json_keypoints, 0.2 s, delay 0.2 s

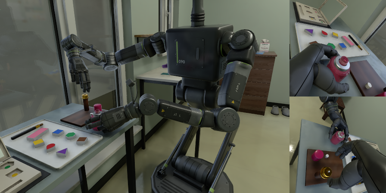R 500 -307 128, 2 0 -100, 28 96 1, 60, tips 15 10 125, 24 85 126, 6 85 125, -10 40 65, -21 39 59. L 555 -135 33, 9 -89 -46, -99 -10 0, 68, tips 15 -6 125, 24 -89 126, 6 -89 126, -10 -40 66, -21 -39 59. Base. Camera 932 493 369, -69 -65 -32, -68 73 -2
{"right": {"points": [497.2, -307.2, 247.6, 488.5, -345.0, 127.2, 510.9, -268.3, 128.0], "thumb": [14.7, 10.2, 124.9], "index": [23.7, 85.4, 125.6], "middle": [6.2, 84.7, 124.6], "ring": [-10.0, 39.8, 65.5], "little": [-21.3, 39.1, 59.3]}, "left": {"points": [543.5, -28.8, 88.2, 510.8, -139.6, 33.4, 598.5, -130.6, 33.6], "thumb": [15.2, -5.9, 124.7], "index": [23.5, -89.4, 125.6], "middle": [6.2, -88.6, 125.7], "ring": [-10.0, -40.0, 66.3], "little": [-21.0, -39.0, 59.3]}, "base": [0.0, 0.0, 0.000]}

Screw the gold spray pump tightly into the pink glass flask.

{"right": {"points": [495.9, -317.8, 241.1, 486.2, -350.7, 121.1, 505.9, -284.7, 121.2], "thumb": [15.8, 17.8, 123.9], "index": [23.9, 81.4, 125.6], "middle": [6.1, 81.6, 124.9], "ring": [-9.7, 40.8, 63.3], "little": [-20.2, 39.3, 56.5]}, "left": {"points": [543.4, -28.4, 88.4, 510.1, -139.3, 33.5, 599.1, -130.1, 33.8], "thumb": [15.2, -4.7, 124.7], "index": [23.6, -89.1, 125.6], "middle": [6.1, -89.7, 125.9], "ring": [-10.2, -40.3, 66.1], "little": [-21.0, -39.3, 59.2]}}
